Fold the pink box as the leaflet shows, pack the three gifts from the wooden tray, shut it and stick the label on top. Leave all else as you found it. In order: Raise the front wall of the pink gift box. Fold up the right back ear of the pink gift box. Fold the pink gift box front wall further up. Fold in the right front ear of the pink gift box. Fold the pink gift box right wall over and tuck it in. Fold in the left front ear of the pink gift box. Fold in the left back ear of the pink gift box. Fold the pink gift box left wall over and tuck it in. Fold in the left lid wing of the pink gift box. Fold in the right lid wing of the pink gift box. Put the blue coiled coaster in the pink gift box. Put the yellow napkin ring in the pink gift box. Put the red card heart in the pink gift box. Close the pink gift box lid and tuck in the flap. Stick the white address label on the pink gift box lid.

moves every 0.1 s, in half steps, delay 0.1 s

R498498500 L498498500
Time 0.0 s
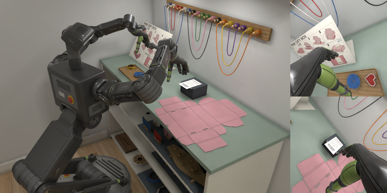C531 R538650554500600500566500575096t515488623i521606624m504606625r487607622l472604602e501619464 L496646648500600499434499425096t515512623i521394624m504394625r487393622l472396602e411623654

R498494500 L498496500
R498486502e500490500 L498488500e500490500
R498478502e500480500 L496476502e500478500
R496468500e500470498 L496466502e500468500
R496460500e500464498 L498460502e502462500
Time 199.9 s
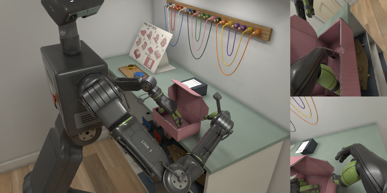C531 R568666484459552575591513540041t515519624i524574625m506575625r490540567l478539559e517650380 L528696516513598513419503559096t515514622i524394624m507393625r490460566l479461560e437659557

R443500489 Lt504488503
R443498491 Lt504488504
R439500506
R447500527m500498500 Lt504487504
R458496542
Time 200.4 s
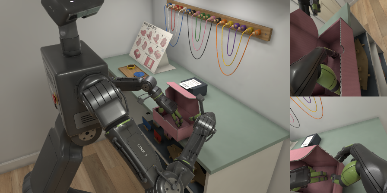C531 R553667483460553575591512539042t515519624i524577625m506576625r490540567l478539559e511652373 L528696516513598513419503559096t515514622i523395625m507393625r490460566l479461560e437659557

R475496534i500497500 Lt504487504
R490496517 Li501500500
Ri500498500
Lm500501500
R504500500i501499500 Lt504487504
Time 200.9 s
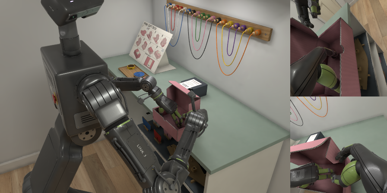C531 R548667489460553575591513540040t515519624i523574625m506575625r490540567l478539559e510655377 L528696516513598513419503559096t515513623i524395624m506393625r490460566l479461560e437659557

R524496482
R548494464 Lm500501500
R568494456500508500500 Li501500500
R582496464500516502500i500501500
R585498494498514500500 Lt505487504
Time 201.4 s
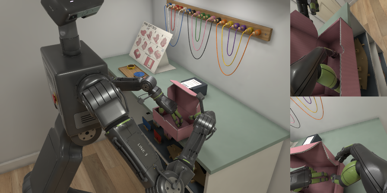C531 R557666482461552576592513538040t515519624i524573625m506574625r490540567l478539559e512651374 L528696516513598514419502559096t515512623i524394624m506393625r490460566l479461560e437659557

R578498525500510498500i500501500 Lm500502501
R536498540 Li501500500
R490500537500502498500
R457500532500502496500
R447498531500502498500 Li500499500
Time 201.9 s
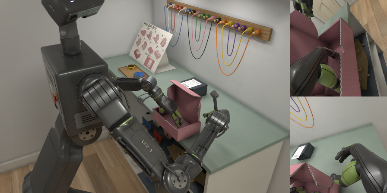C531 R570666487467552579594512531040t515519624i524574625m506574625r490540567l478539559e517652382 L528696516513598513419502559096t515512623i524395624m507393625r490460566l479461560e437659557

R452498540497502506500t500506500i499497500m500497499r500500499 Lm499503501
R467498549495504512500t501513498i499493499m500493498r500500497l501500497
R481496548493506513500t502520496i499489498m500489497
R492498537493508513500t503520494i499488497m500489497r500500497 Lt505487503m500503501
R499500528493510513500t502515496i499491498m500491498r500500497l501500498
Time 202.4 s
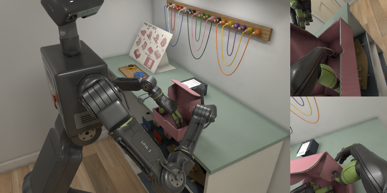C531 R560665497467553578594519527023t515530622i523568624m506568624r490540564l479539557e516657389 L528696516513598514419502559096t515512623i524394624m506393625r490460566l479461560e437659557

R498500524493510513500t502506498i500496499m500494499r500500497l500500498 Lt504487503
R496500522495510514500t502504500i500497500m500493500r500500497l500500498 Li501501500
R494500522495510514500t502499501i500500501m500496500l500501498 Lm503502500
R496502520493512513500t502494503i500503502m500498501r500501499
R496502518493516515500t502493502l500500501 Lt503485504i501501501m504502501
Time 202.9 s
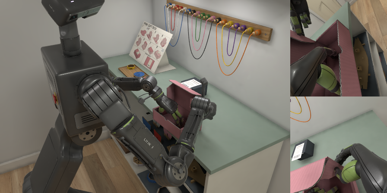C531 R562665502469554578594531516009t514539621i523560623m507566624r490540560l479540554e518658397 L528696517512598514419502559096t516513623i524394624m504394625r490460566l479461560e437659557

R497504514493518515500r499501501
R499502512493518515500t502498501r499501502l500500502 Lt503485504
R503502508493518515500t502504500i500497499m499494499
R505502507493518513500t502505499i500496499m499493498
Rt502506499i500496499r500500499
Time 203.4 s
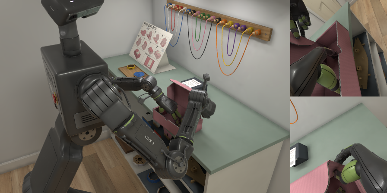C531 R563666505475556579590544498017t513533623i523563625m507567625r490541561l478540556e519658405 L528696517513598514419502558096t515512623i524394624m506394625r490460566l479461560e437659557

R500502502498504504500t502508498i500497499m500493498l500500499 Li500502500
Rt502509498m500493498 Lt503486503m502502500
R498502500500498500500t502509498i500497500m500492498
R499500492502492496500t502510497i500497500m499491498r500500499l501500499
R502500484505486492500t503511497i500497500m499490497 Lm501502501
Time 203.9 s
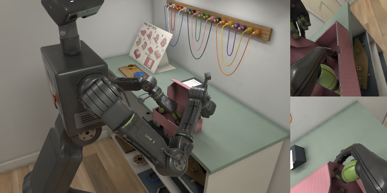C531 R563666505476557579588546493011t514536623i523558624m507565625r490541561l478540555e520658407 L528696517512598514419502559096t515512623i524395624m507394625r490460566l479461560e437659557

R504498478507482489500t503512496i499496499m499489496r500501499 Li499502501
R506498474507482489500t503509497m499492497 Lt503487503i499504501
R509498473507482489500t501502499i500501500m500498499r499500500 Li499505502
R512496475507482487500t500498500m500502500r500499501 Lt505489503i499505502m499503501
R514496479507484487500t499495501i501504500m500506501 Li499506502
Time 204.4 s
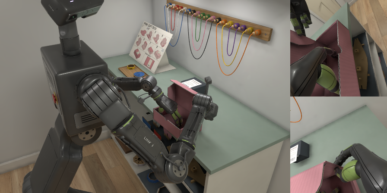C531 R564666500469555578592538510003t514540622i522555623m506561625r490542560l479540554e519657398 L528695516512598514419502559096t514511623i523396624m508393625r490460566l479461560e437659557

R516498483507488487500t500497501i500501500m500503501 Li500507501m498502500
R517500486507490487500t500490501i501510501m500507500r500500502l500500502 Lt506489503i500506501m498502500
R517498486507490485500t501490502i501510502m500504500r500500503l500498503
R520496480507488485500t501487502i501512502m500507500r500501503 Li500507502m500499500
R521494472507488487500t501491501i500508501r500500502l501499503 Lt507489503i500508502
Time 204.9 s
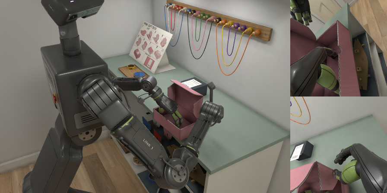C531 R568666495466553578594524524021t513530623i524564624m507569625r490541562l478540556e518656392 L528695516513598513420502559096t514512623i523397625m506396625r490460566l479461560e437659557

R525486452505494490500r500500502 Lt507490503i500509502
R524480438 Li500510503m500499500
R514482457500500498500t501499500r500500502l500501501 Li500510503
Lt507490503i499511502
R498498502l500500501 Li500510502
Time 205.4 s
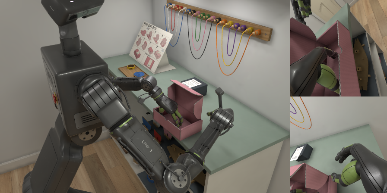C531 R574662483466553578594516530036t515522624i524572625m507573626r490541566l479539559e518651383 L528695516513598513420503559096t514512623i523399626m506394625r490460566l479461560e437659557

Li500509502
Lt508489503i500508502
hold
hold
R498500504
hold
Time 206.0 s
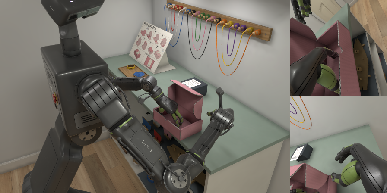C531 R574662483466553578594516530036t515521624i524572625m507573626r490541566l479539560e518652383 L528695516513598513420503559096t515512623i524399626m506394625r490460566l479461560e437659557

R498498502
hold
Li499507502
R487494485495500493500t500495500i500505500m500505500e496486476 L496508504500496502500
R466486455483498484500e486474440 L499486506500488502500i499507501
R450480433476498478500t500491500i500509500m500508500e475464421 L506454499498486500500t507491502i500506501
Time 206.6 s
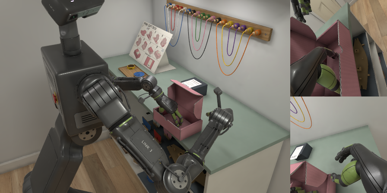C531 R571662479469559574595512530043t515518624i524576626m507576626r490541566l479539560e517649377 L529694517511598514418501557092t520505625i523404627m506394625r490460566l479461560e437659557

R442478428476498474500i500506500 L512420483t502498501i500498499
R447480427474498473500t500492500i500508500m500507500 L508410477502502496500t495507498i501488497
R455488423474500475500i500505500 L496428478505508494500t494509498i501486497
R470498419474500479500 L480454476509516493500t495508498i501489497
R488514416473500485500 L466480473513524489500e490502503
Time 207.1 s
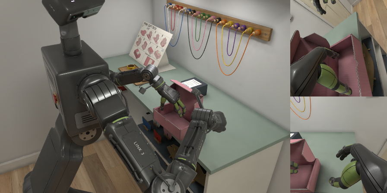C531 R561659459484579560596497529061t515509624i524585626m507585626r490541566l479539560e510638359 L530677512514598515418503558096t517509624i523398625m506394625r490460566l479461560e444656557

R502524410471502487500 L461496470513528485500t499502499
R509528408471502487500e474424455 L459500468513528485500
R508528410471502487500e463466468 L459502468515528485500
R506528410471504487500e450502477 L461502470515528485500
R507530406471504487500e446512481 L461506470515528485500
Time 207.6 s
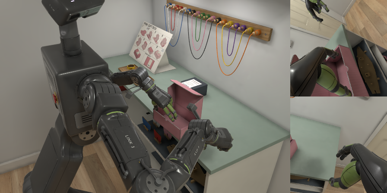C531 R563666434497593537596492528062t515508624i524585626m507585626r490541566l479539560e501620345 L521676504532592523437503577096t516512623i524394624m506394625r490460566l479461560e439657559

R509530406471504489500e447518485 L462512472513528487500
R505524426477502492500e461516492 L474536481511520491500
R501510466 L491568493
L509570507
L526544521
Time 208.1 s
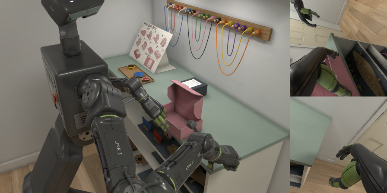C531 R565672415505598520595490528062t515508624i524585626m507585626r490541566l479539560e490623341 L515687498543587525451499587096t516512623i524394624m506394625r490460566l479461560e432659559

L536520527
L542504528
L546498528
L547496531
L545496532
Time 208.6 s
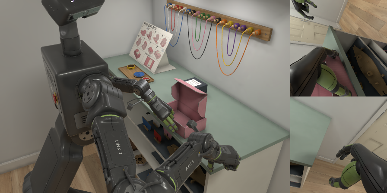C531 R566673415505598520595490528062t515508624i524585626m507585626r490541566l479539560e490623341 L526691506543587525451499587096t516512623i524394624m506394625r490460566l479461560e435657560

L545496530
L526482519
L492452497
L471428485
L471414487
